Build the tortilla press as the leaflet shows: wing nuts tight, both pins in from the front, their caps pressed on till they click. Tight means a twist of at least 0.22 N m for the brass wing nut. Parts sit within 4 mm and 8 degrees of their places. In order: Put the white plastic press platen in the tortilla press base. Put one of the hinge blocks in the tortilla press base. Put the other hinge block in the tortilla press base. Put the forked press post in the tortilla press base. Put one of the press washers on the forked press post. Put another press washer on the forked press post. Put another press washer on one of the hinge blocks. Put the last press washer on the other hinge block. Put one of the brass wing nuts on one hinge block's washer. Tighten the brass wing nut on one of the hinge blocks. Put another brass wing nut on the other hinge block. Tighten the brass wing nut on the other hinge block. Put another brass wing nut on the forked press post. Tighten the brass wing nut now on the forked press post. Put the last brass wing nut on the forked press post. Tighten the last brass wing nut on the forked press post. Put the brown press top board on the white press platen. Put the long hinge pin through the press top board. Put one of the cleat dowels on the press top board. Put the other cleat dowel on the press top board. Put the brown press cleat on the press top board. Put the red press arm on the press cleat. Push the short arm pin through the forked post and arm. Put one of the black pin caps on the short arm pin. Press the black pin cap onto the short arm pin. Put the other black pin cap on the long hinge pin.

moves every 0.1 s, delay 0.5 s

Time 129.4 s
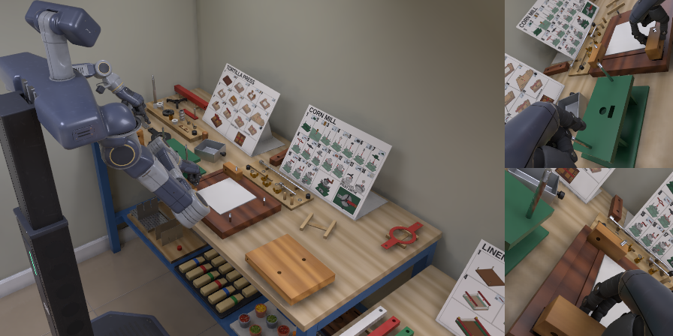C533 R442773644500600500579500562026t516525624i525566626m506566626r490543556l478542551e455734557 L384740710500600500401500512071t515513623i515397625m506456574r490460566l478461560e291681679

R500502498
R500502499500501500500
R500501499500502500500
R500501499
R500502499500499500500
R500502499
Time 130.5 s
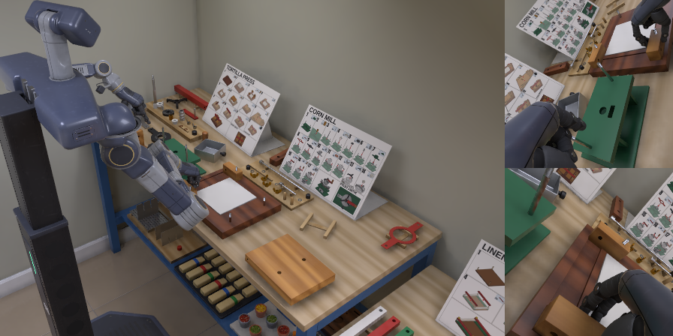C533 R442776644501600502578498563026t516525624i525566626m506566626r490543556l478542551e454735555 L384740710500600500401500512071t515513623i515397625m506456574r490460566l478461560e291681679

Rt500499500i500501500m500501500
Rt500498500i500503500m500503500
Rt500498500i500504500m500504500
Rt500494500i500508500m500508500r500499502l500499501
R500500499t500493500i500508500m500508500r500499504l501497503
Rt500496500l500499504
Ri499502499r500499507l501499503
Rr500499505l500501504
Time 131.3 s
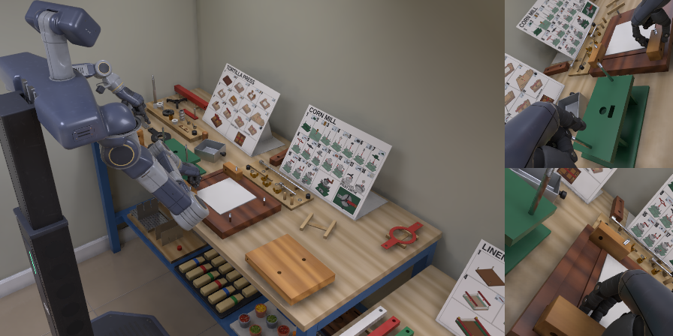C533 R442776644501600502578498563031t516522624i525568626m506568626r490543556l478542551e454735555 L384740710500600500401500512071t515513623i515397625m506456574r490460566l478461560e291681679

R500493498t499501500r500499505l501499504
R500481498r500500502l501499504e506495505
R499475499e508493508
R499475499
R500481498
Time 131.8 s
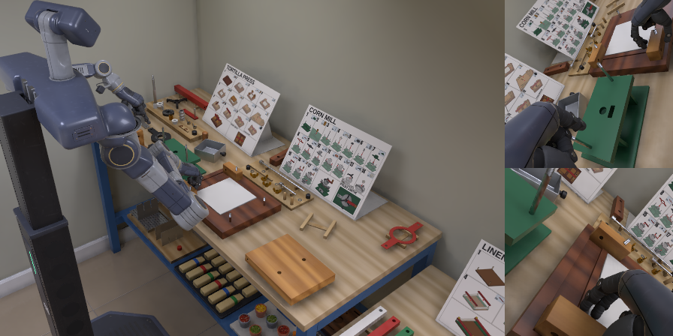C533 R442776644501600502578498563045t516517624i524576626m506577626r490541562l478540555e454735555 L384740710500600500401500512071t515513623i515397625m506456574r490460566l478461560e291681679

R500491498
hold
hold
hold
hold
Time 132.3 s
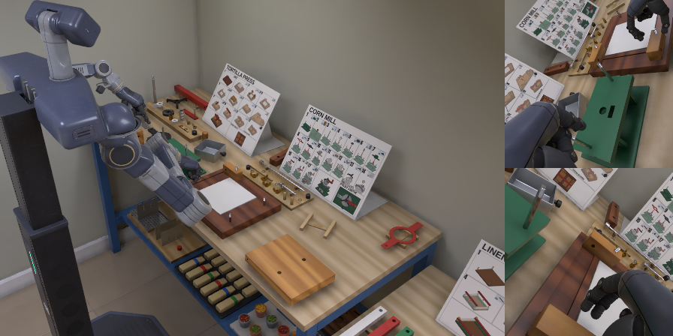C533 R442766644501600502578498563044t515517624i524576625m506577626r490540566l479539559e457732558 L384740710500600500401500512071t515513623i515397625m506456574r490460566l478461560e291681679

Lm500500501
Li503497499m499499511
Li506497500m499491532
Li507497500m499462547
Li506497499m501441538
Li503499500m501447519
Lm501473502
Lm501490499
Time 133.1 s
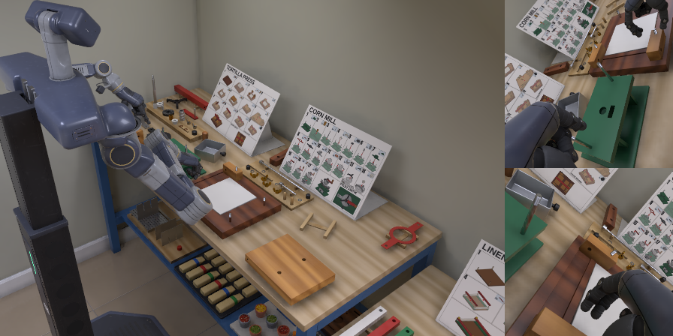C533 R442765644501600502578498563044t515517624i524576625m506577626r490540566l479539559e457732558 L384740710500600500401500512071t515512623i518397625m505456587r490460566l478461560e291681679

hold
L498499502501502500500t500495501i500505501m500505500
L496499509503505499500i500505501m500506500
L494500516505509499500t500494501i500505500
L491502522506513499500t500496500m500502500
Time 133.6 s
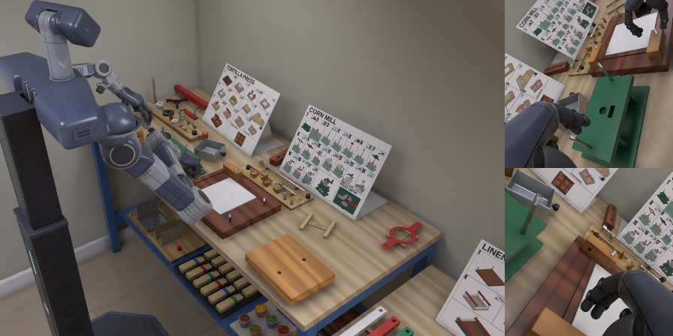C533 R442765644501600502578498563044t515517624i524576625m506577626r490540566l479539559e457732558 L384740710500600500401500512096t515512623i523395625m506397625r490460566l478461560e291681679

L490504525507514498500i501497498e508508507
L490505525508515498500i501496498
L490508524508515498500
L491512523507514497500i500496498
L491515522507514496500i500497498
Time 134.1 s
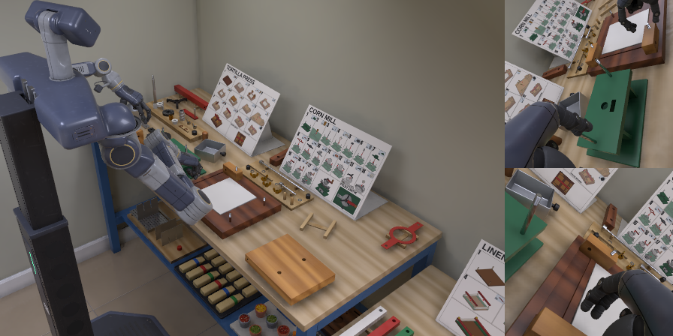C533 R442765644501600502578498563044t515517624i524576625m506577626r490540566l479539559e457732558 L381740717502600506403500525088t515506624i523405627m506401625r490460566l478461560e292684680

L491518520507515496500i500497498e512511507
L492520518507515496500i500497498
L493521516506514496500i500496498
L494519513505512497500i501496498
L495515509505510497500i501496498
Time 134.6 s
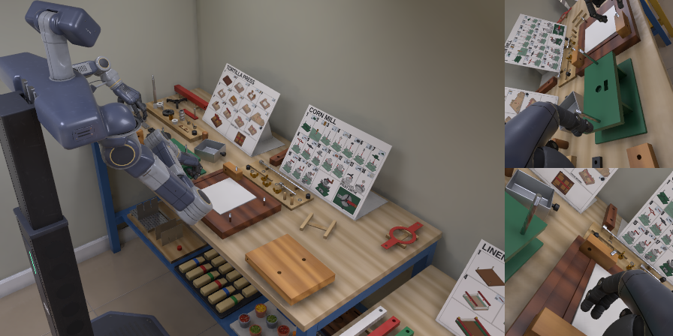C533 R442765644501600502578498563044t515517624i524576625m506577626r490540566l479539559e457732558 L376746732511598518414501551086t515504624i523405627m506401625r490460566l478461560e297691684

L497510504503506498500i501496498
Li500496497
L500499499
Li500497498
hold
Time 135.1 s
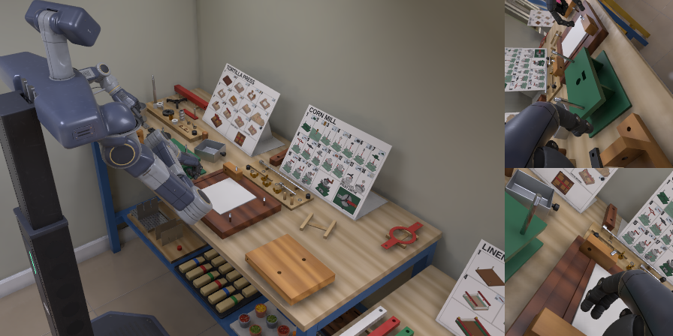C533 R442765644501600502578498563044t515517624i524576625m506577626r490540566l479539559e457732558 L373757741524594523429501570086t515504624i523406628m506401625r490460566l478461560e304697687

hold
L500514499501500500500
L500528498e507512501
L501531498e508512501
L500525499e508511501
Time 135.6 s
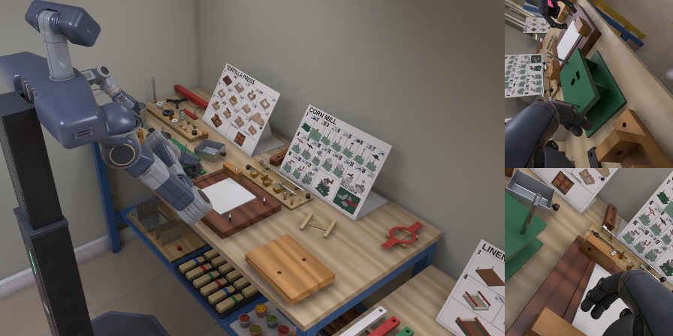C533 R442765644501600502578498563044t515517624i524576625m506577626r490540566l479539559e457732558 L373758741524594524430500571088t515504624i524402625m506401625r490460566l478461560e305697687

L500515498
hold
hold
hold
hold
